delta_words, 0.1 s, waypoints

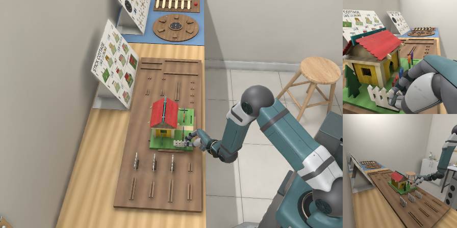R 79 1183 836, -73 67 12, 6 -11 99, 0, tips 15 38 124, 22 53 125, 4 52 125. Base. Camera 1258, 1 76 65, 100 -1 0

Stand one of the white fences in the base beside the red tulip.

R right 0 tipaway 0 open 1t501511496i499494497m500495497 B500500499
